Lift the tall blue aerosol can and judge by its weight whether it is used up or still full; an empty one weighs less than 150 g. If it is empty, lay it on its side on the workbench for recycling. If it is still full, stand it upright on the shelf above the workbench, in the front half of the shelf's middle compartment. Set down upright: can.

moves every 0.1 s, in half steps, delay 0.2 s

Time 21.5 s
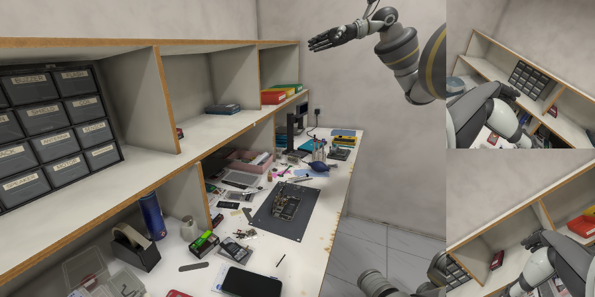C522 R587496450416530455452498588081t513490603i518589604m503590605r489590602l476588586e679551447 L552494289480532593598504520081t513510603i518411604m503411605r489410602l476412586e600558238

hold
R498504500 L498504500
R496514499e490516498 L496516499e503510484
R496526499500500498500e482530497 L494530499500500498500e501520474
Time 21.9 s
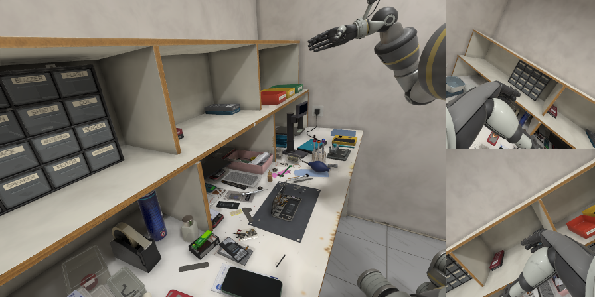C522 R587497450416530455452498588081t513490603i518589604m503590605r489590602l476588586e679551447 L552494289480532593598504520081t513510603i518411604m503411605r489410602l476412586e600558238

R492536498e481540492 L492540498e496530471
R492544498500500498500e484546487 L494546499500500498500e495538473
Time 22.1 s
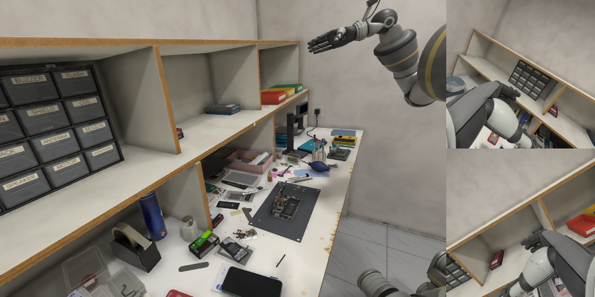C522 R587499450416530455452498588081t513490603i518589604m503590605r489590602l476588586e678553447 L552497289480532593598504520081t513510603i518411604m503411605r489410602l476412586e601560237

R496552499e488552479 L498556500e500546471
R498550500e488552477 L498552500e495546473
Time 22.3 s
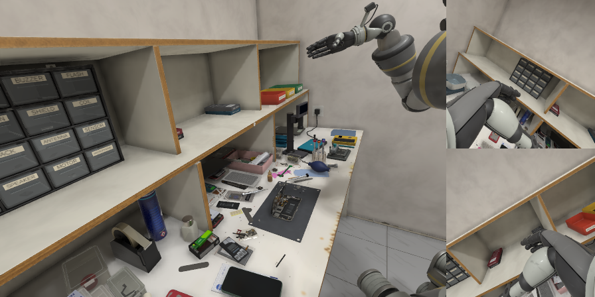C522 R585503450416531455452498588081t513490603i518589604m503590605r489590602l476588586e676557446 L551502289480532593598503520081t513510603i518411604m503411605r489410602l476412586e600563234

R498544500e488546479 L496546499e487540475
R498540502500500498500e490540480 L496542499500500498500e482536476
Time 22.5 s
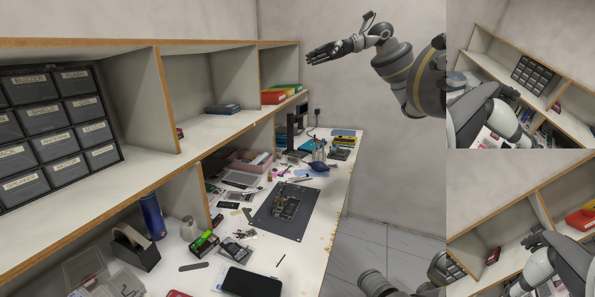C522 R585509450416531455452498588081t513490603i518589604m503590605r489590602l476588586e675563444 L550508289480532593598502520081t513510603i518411604m503411605r489410602l476412586e600568231

R498540500e490540480 L498540500e482536476
R498540500e491540476 L500542500e485536475
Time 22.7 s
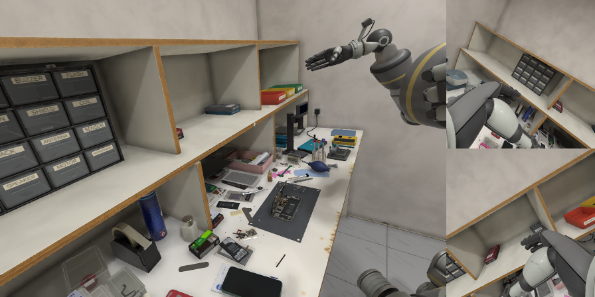C522 R585514450416532455452498588081t513490603i518589604m503590605r489590602l476588586e674568441 L550513289480532593598502520081t513510603i518411604m503411605r489410602l476412586e599573228

R498542500e491542474 L500542500e485536475
R500538500e491538476 L498538500e483532474
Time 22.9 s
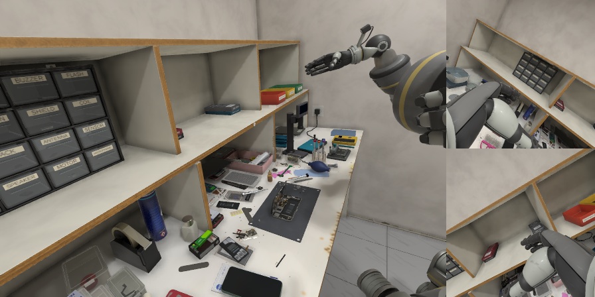C522 R584519450417532455452499588081t513490603i518589604m503590605r489590602l476588586e673573439 L550518289480532593598502521081t513510603i518411604m503411605r489410602l476412586e597577226

R502538500e491536474 L500536500e483530474
R502538500e491536472 L502538500e492526468
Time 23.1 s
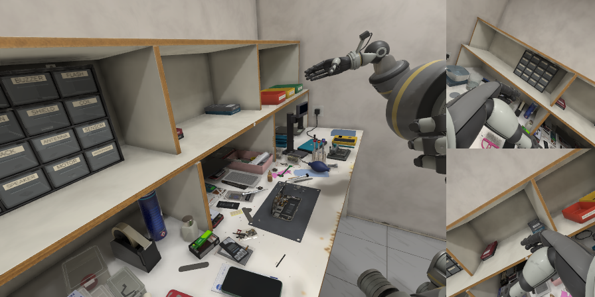C522 R584523450417532455452499588081t513490603i518589604m503590605r489590602l476588586e672577436 L549523289480532593598501521081t513510603i518411604m503411605r489410602l476412586e596581223

R502538500e491536472 L498540498e510512451
R502538500e491536472 L489550496501502496500e518512449
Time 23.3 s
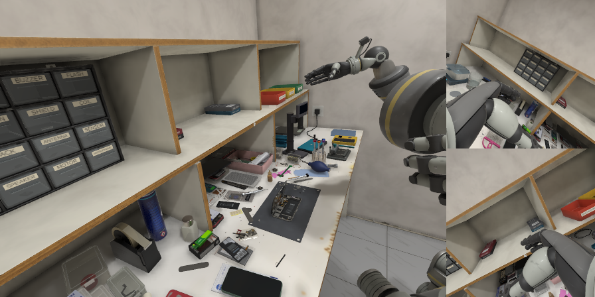C522 R584528450417532455452499588081t513490603i518589604m503590605r489590602l476588586e671581433 L550527289480532593598502520081t513510603i518411604m503411605r489410602l476412586e594584220

R502538500e492536470 L474564495502502490500e507532467
R504538501e492534468 L460576494503500486500e491552486
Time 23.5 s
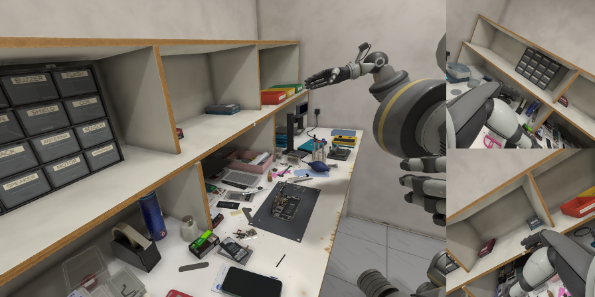C522 R585532450417532455452499588081t513490603i518589604m503590605r489590602l476588586e670585430 L549532289480532593598501520081t513510603i518411604m503411605r489410602l476412586e595586215

R504540501500500502500e492534466 L456584493503500484500e485562495
R508534502e494532466 L463576493503500486500e480560496
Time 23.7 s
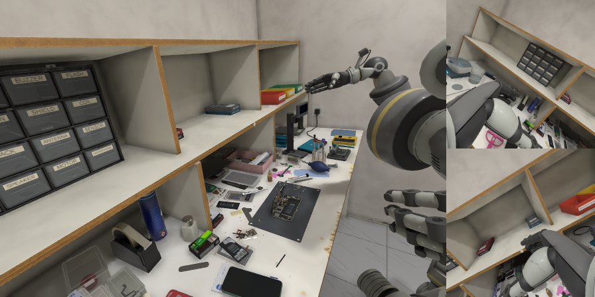C522 R585536450417532455452498588081t513490603i518589604m503590605r489590602l476588586e669589426 L546539288482532593598497520081t513510603i518411604m503411605r489410602l476412586e596589211

R508524502500500502500e495522473 L474556495502500490500e477546493
R508514502499500504500e502510478 L486532499e485524495
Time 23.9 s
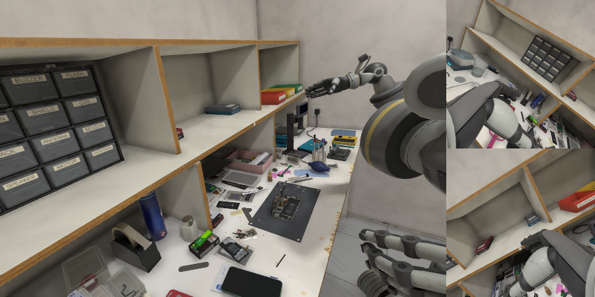C522 R585540450416531455452498588081t513490603i518589604m503590605r489590602l476588586e668593423 L541549287484532593598490520081t513510603i518411604m503411605r489410602l476412586e594596210

R508504502e505502487 L496510501500500498500e496508499
Re505498495
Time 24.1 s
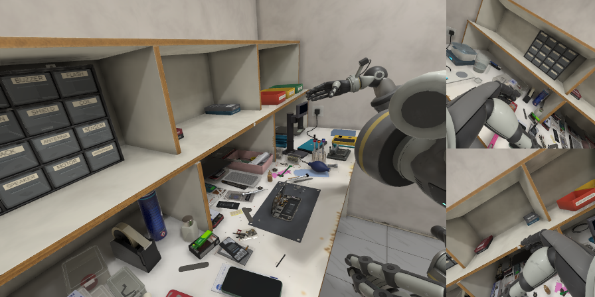C522 R586543450416531455453498588081t513490603i518589604m503590605r489590602l476588586e668596419 L538554287485532594597487520081t513510603i518411604m503411605r489410602l476412586e592601209

hold
hold
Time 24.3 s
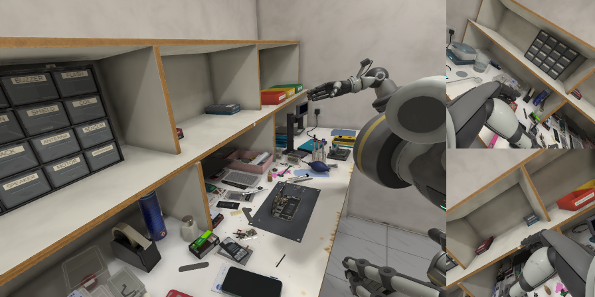C522 R587542450415529455453497588081t513490603i518589604m503590605r489590602l476588586e668596418 L539554287485532594597487520081t513510603i518411604m503411605r489410602l476412586e591602209

hold
R494498501495500503500
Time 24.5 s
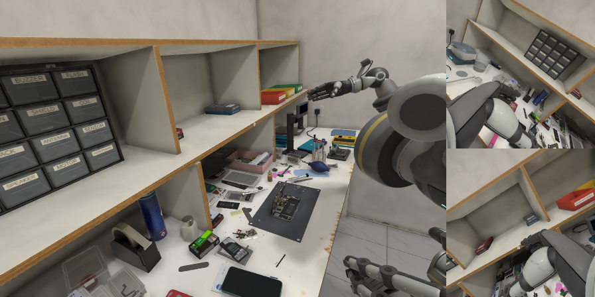C522 R587543450416529455453497588081t513490603i518589604m503590605r489590602l476588586e669596418 L538554287485532594597487520081t513510603i518411604m503411605r489410602l476412586e591602209

R487494504491504506500
R476488508486508511500
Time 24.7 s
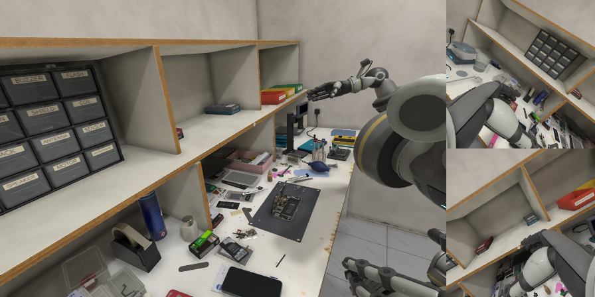C522 R587542450415529455453498588081t513490603i518589604m503590605r489590602l476588586e669596418 L539554287485532594597487520081t513510603i518411604m503411605r489410602l476412586e591602209

R469482510480510517500
R463480511476512520500
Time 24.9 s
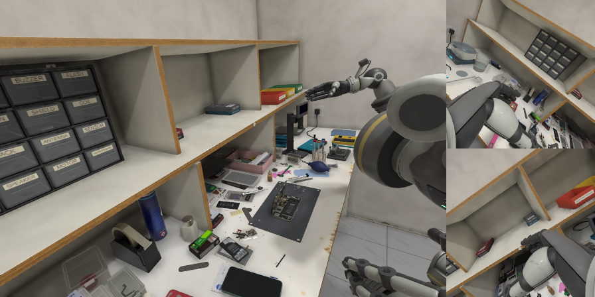C522 R585541451414524456454500589081t513490603i518589604m503590605r489590602l476588586e668596418 L538554287485532594597487520081t513510603i518411604m503411605r489410602l476412586e591602209

R461478511473512521500
R461478513473512521500
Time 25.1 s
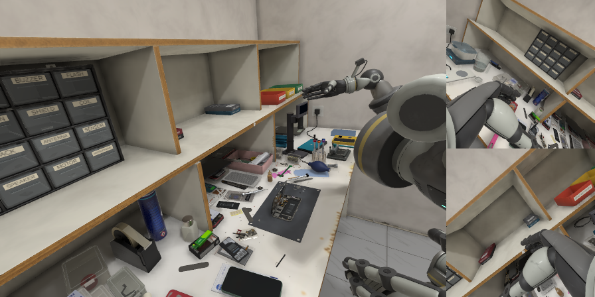C522 R581539452411515458458505591081t513490603i518589604m503590605r489590602l476588586e668595419 L538554287485532594597487520081t513510603i518411604m503411605r489410602l476412586e591602209

R461478513473514521500
R459478512473514521500
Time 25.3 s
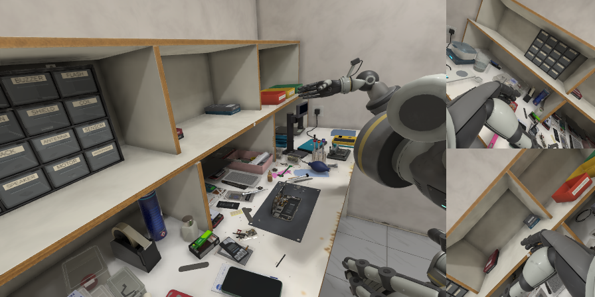C522 R577536453408503461461511592081t513490603i518589604m503590605r489590602l476588586e668594419 L538554287485532594597487520081t513510603i518411604m503411605r489410602l476412586e591602209

R459478510475514522500
R457478510475514522500
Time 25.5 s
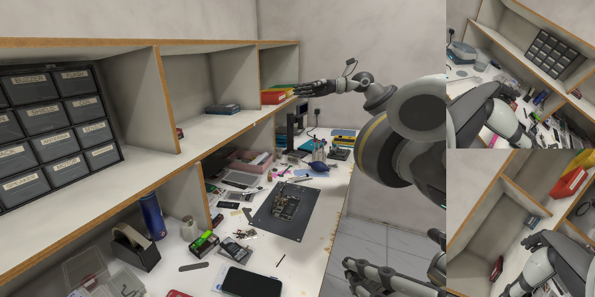C522 R572533455406492466465517592081t513490603i518589604m503590605r489590602l476588586e669591420 L538554287485532594597487520081t513510603i518411604m503411605r489410602l476412586e591602209

R454478507473512521500e506444511
R449478502473512521500e493446523
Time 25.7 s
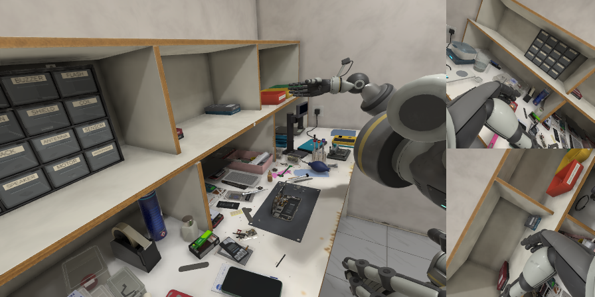C522 R568530456406482472468523592081t513490603i518589604m503590605r489590602l476588586e670587421 L538554287485532594597487520081t513510603i518411604m503411605r489410602l476412586e591602209

R443478499474510519500e475466544
R433478491476508518500e433506581
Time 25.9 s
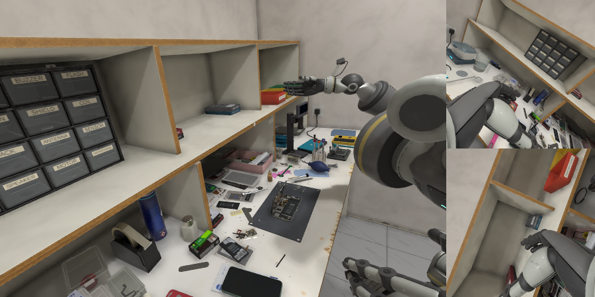C522 R562527457407472478470530591081t513490603i518589604m503590605r489590602l476588586e670581422 L538554287485532594597487520081t513510603i518411604m503411605r489410602l476412586e591602209

R425476487476510518500e389542607
R423478485478508516500e365548604
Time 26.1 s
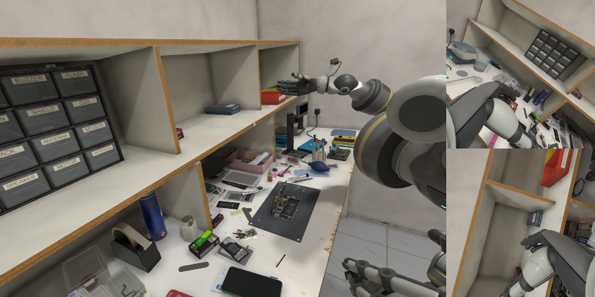C522 R556525457408464484471536588081t513490603i518589604m503590605r489590602l476588586e668576427 L538554287485532594597487520081t513510603i518411604m503411605r489410602l476412586e591602209

R426482481483506513500e344552589
R431484476486504507500e333550573
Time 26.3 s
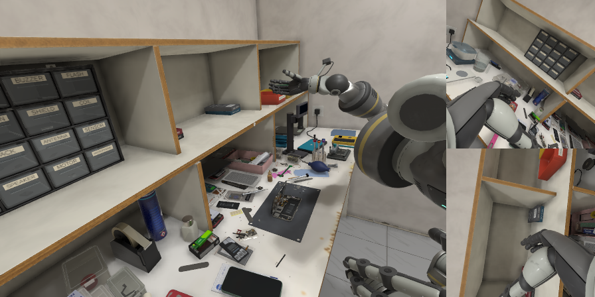C522 R547522455410457491471542586081t513490603i518589604m503590605r489590602l476588586e656581438 L538554287485532594597487520081t513510603i518411604m503411605r489410602l476412586e591602209

R430486472489502504500e333536551 Le498502502
R427490467491500502500e347524533
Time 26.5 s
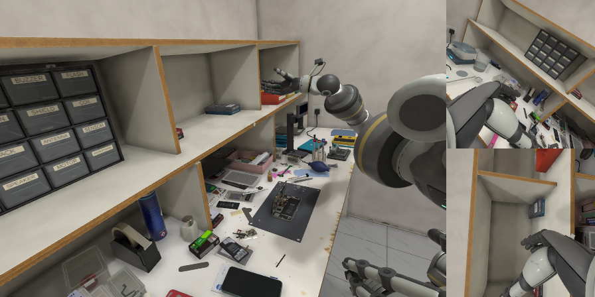C522 R540520453412453495470546584081t513490603i518589604m503590605r489590602l476588586e640587448 L539554287485532594597487520081t513510603i518411604m503411605r489410602l476412586e591602209

R432488464495498503500e368510517
R434490464496498501500e383500505
